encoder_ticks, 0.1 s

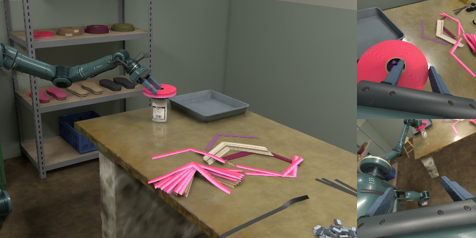R joints 82 35 -37 101 -55 90 -6, 375 -62 407, -20 81 -55, 96 5 -28, 110. L joints 10 61 36 68 -139 63 -1, 419 799 164, 60 50 -62, 64 -77 0, 56. Torso joints 294. Camera 1896 -177 705, -75 56 -36, 59 81 3
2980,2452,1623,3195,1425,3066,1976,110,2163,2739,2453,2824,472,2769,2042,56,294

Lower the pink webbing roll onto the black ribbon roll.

2981,2450,1622,3194,1425,3066,1977,110,2168,2738,2448,2819,475,2770,2044,71,293
